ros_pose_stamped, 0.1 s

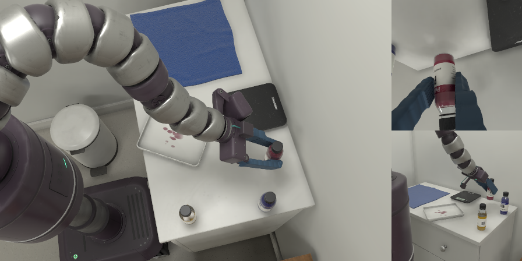R 716 -68 100, 71 -18 -68, 25 97 1, 39. Camera 500 -338 1041, 2 37 -93, 97 -22 -7
pose: {position: {x: 0.7157, y: -0.0679, z: 0.0998}, orientation: {x: 0.117, y: 0.909, z: -0.048, w: 0.396}}
gripper: {position: 0.0388}

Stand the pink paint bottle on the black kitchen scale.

pose: {position: {x: 0.7191, y: -0.0318, z: 0.1199}, orientation: {x: 0.116, y: 0.909, z: -0.049, w: 0.397}}
gripper: {position: 0.0294}
